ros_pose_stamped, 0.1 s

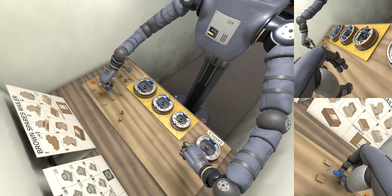R 616 -291 106, 10 0 -100, 100 0 10, 0, tips 15 36 124, 16 56 126, 7 45 64, -10 42 56, -22 41 51. L 565 272 144, 1 -24 -97, 44 87 -21, 31, tips 15 -24 124, 24 -70 125, 7 -70 126, -10 -40 66, -22 -39 60. Base. Camera 806 239 800, -39 -40 -83, -75 66 3
right_pose: {position: {x: 0.6157, y: -0.2911, z: 0.1058}, orientation: {x: 0.706, y: 0.707, z: 0.035, w: 0.036}}
right_gripper: {position: 0.0000}
right_thumb: {thumb_x: 0.0146, thumb_y: 0.0365, thumb_z: 0.1243}
right_index: {index_x: 0.0160, index_y: 0.0561, index_z: 0.1257}
right_middle: {middle_x: 0.0065, middle_y: 0.0446, middle_z: 0.0637}
right_ring: {ring_x: -0.0103, ring_y: 0.0415, ring_z: 0.0564}
right_little: {little_x: -0.0216, little_y: 0.0411, little_z: 0.0514}
left_pose: {position: {x: 0.5650, y: 0.2721, z: 0.1442}, orientation: {x: 0.224, y: 0.967, z: -0.117, w: 0.034}}
left_gripper: {position: 0.0313}
left_thumb: {thumb_x: 0.0154, thumb_y: -0.0236, thumb_z: 0.1243}
left_index: {index_x: 0.0237, index_y: -0.0697, index_z: 0.1253}
left_middle: {middle_x: 0.0068, middle_y: -0.0701, middle_z: 0.1257}
left_ring: {ring_x: -0.0098, ring_y: -0.0402, ring_z: 0.0658}
left_little: {little_x: -0.0216, little_y: -0.0391, little_z: 0.0597}
base: {forward: 0.0000, left: 0.0000, turn_left: 0.000}

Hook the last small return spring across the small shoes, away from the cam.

right_pose: {position: {x: 0.5923, y: -0.2423, z: 0.1047}, orientation: {x: 0.705, y: 0.706, z: 0.044, w: 0.043}}
right_thumb: {thumb_x: 0.0176, thumb_y: 0.0505, thumb_z: 0.1193}
right_index: {index_x: 0.0187, index_y: 0.0427, index_z: 0.1205}
right_middle: {middle_x: 0.0065, middle_y: 0.0447, middle_z: 0.0636}
right_ring: {ring_x: -0.0104, ring_y: 0.0426, ring_z: 0.0557}
right_little: {little_x: -0.0216, little_y: 0.0421, little_z: 0.0504}
left_pose: {position: {x: 0.5649, y: 0.2725, z: 0.1441}, orientation: {x: 0.224, y: 0.967, z: -0.117, w: 0.035}}
left_gripper: {position: 0.0312}
left_thumb: {thumb_x: 0.0155, thumb_y: -0.0235, thumb_z: 0.1243}
left_index: {index_x: 0.0236, index_y: -0.0691, index_z: 0.1253}
left_middle: {middle_x: 0.0068, middle_y: -0.0702, middle_z: 0.1256}
left_ring: {ring_x: -0.0098, ring_y: -0.0402, ring_z: 0.0651}
left_little: {little_x: -0.0214, little_y: -0.0391, little_z: 0.0597}
base: {forward: -0.0001, left: 0.0000, turn_left: 0.000}
